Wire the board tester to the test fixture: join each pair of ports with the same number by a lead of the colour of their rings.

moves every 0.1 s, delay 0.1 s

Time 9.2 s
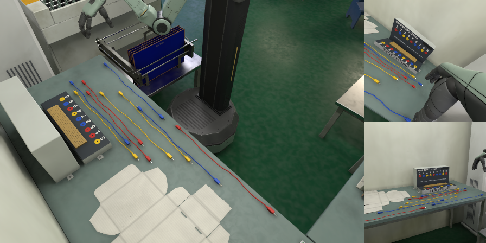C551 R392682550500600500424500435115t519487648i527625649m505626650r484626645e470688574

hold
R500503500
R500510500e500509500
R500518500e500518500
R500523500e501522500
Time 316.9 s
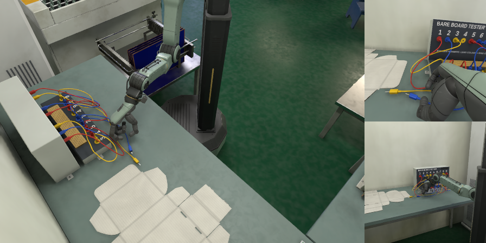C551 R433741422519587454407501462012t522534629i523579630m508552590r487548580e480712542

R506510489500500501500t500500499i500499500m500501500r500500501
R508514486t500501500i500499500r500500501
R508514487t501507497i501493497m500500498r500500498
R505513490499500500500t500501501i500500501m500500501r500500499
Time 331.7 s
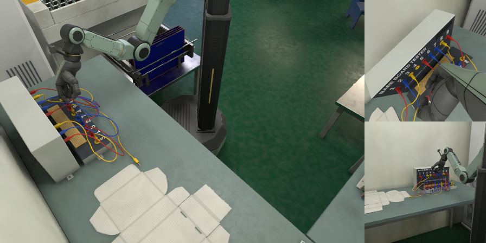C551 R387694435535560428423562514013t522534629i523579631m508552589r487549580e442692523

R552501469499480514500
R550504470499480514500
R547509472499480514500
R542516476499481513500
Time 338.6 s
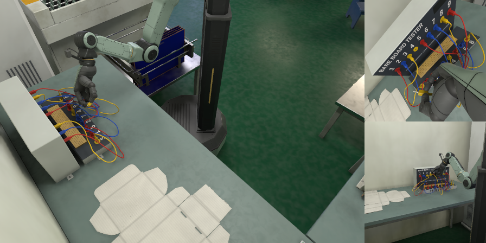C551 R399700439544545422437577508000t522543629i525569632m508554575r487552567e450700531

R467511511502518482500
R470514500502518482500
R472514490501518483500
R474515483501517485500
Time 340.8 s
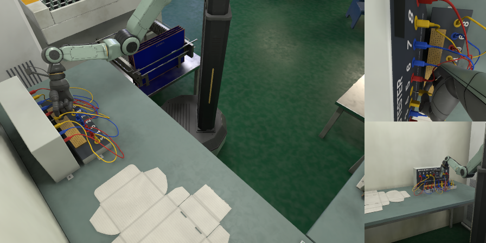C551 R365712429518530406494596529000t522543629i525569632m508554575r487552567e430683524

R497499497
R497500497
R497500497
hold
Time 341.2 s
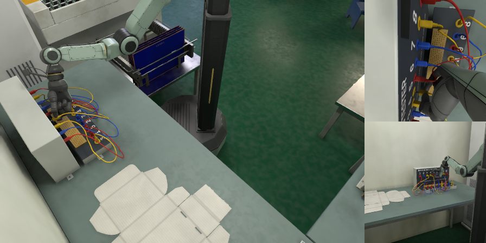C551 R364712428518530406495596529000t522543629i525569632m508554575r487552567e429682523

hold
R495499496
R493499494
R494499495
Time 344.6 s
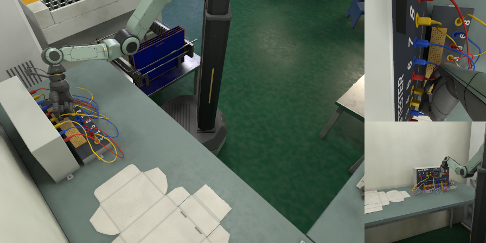C551 R366713428518530406494595529000t522543629i525568631m508553587r487549577e430683523

R494499495t502514492i503485491m500500496r500500497
R492499493t503517490i504482489m500500496r500500497
R490499491t504520488i504479486m500500496r500501497
R489499490t505523486i504476484m500500496r500501497
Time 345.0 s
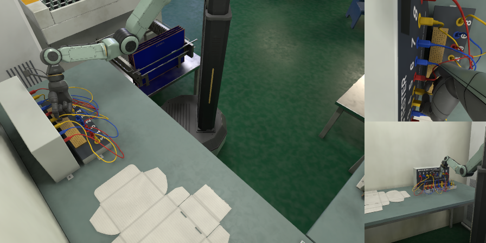C551 R364712427518530406494595529000t520543629i525568631m508553582r487549573e429682522

R490499491t506526484i506474482m500500496r500501497
R490499491t507528481i506472479r500501497
R491499491t508529480i507470478m500501498
R495499494500499501500m500501498r500501498
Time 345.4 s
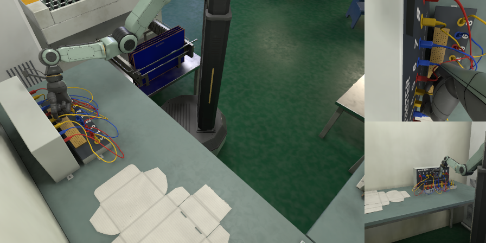C551 R363713427518530406495595530000t519543629i524569632m508553577r487550569e427680521

R499499498r500501499
R502499501
R504499503
R503500502
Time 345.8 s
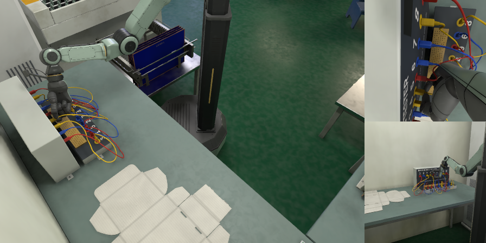C551 R364712427518530406494595530000t520543629i524568632m508554576r487551567e429681522

Rt506530479i507470477
hold
hold
R499500498t506527482i506473480m500500501r500500501
Rt504513491i503487490m500499506r500498505
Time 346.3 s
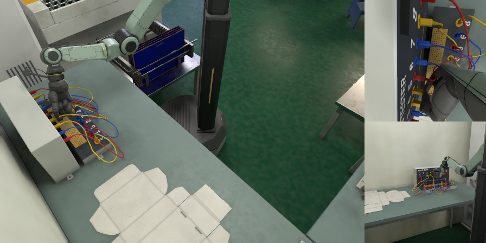C551 R365712428518530406494595530000t521544629i524568632m508554576r487551568e429682522

R498500497t502497500i500504497m500498509r500500508
Rt502490500i499511499m500500507r500498510
R498500498t502488501i499512500m500500504
Rt500492501i498511501m500500503
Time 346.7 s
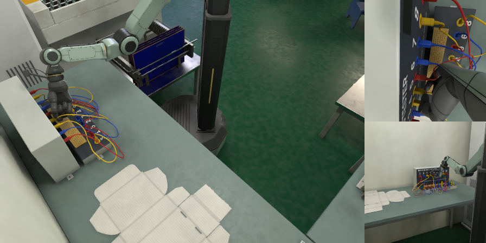C551 R364712427518530406494595529006t522538629i524575630m508553584r487549577e429682522

R500498504t500498500i499506500m500500505
R501496508r500500501
R501492513i500500499
R502488518i501497500
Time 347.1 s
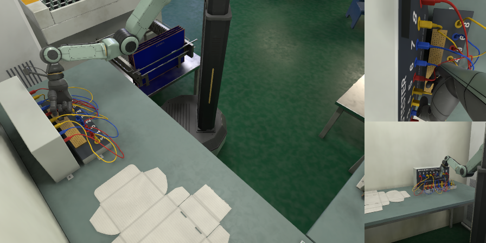C551 R365711429518530406494595530015t522534629i523583630m508553589r487549580e429682523

R506483523
R512478526i500497501
R521477529
R527479530i500499500
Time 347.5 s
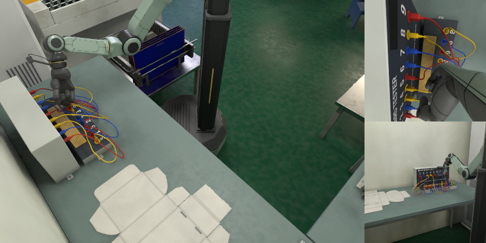C551 R368703440518530406494595530013t523534629i523579631m508553589r487549580e431687528

R529484527
R526489522
R518494515
R511497510
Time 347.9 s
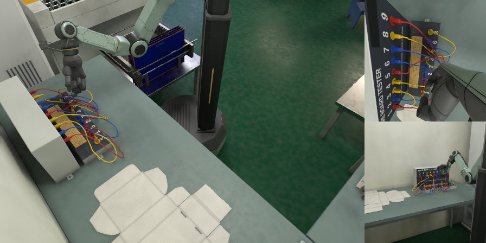C551 R380697451517530406494595530013t522534629i523579631m508553589r487549580e438694534

R506499505
hold
hold
hold
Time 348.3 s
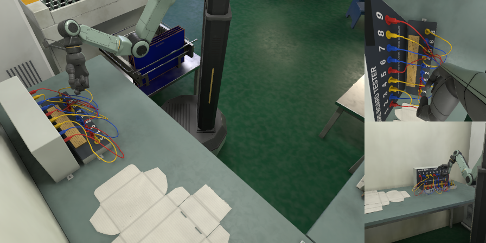C551 R382696453518530406494595530013t523534629i523579631m508553589r487549580e440696536

hold
hold
hold
hold
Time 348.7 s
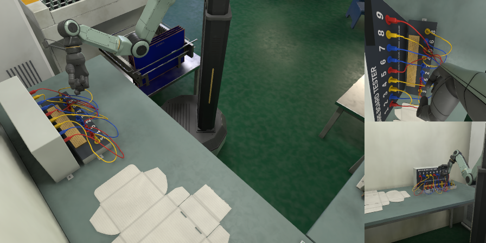C551 R382696453518530406494595529013t523534629i523579631m508553589r487549580e439696536

hold
hold
hold
hold
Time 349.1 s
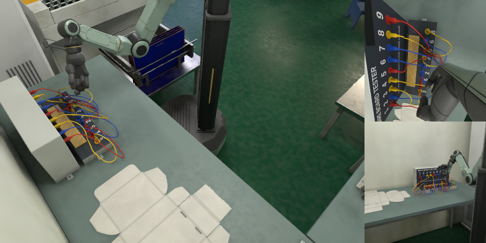C551 R382696453518530406494595529013t523534629i523579631m508553589r487549580e439696536

done
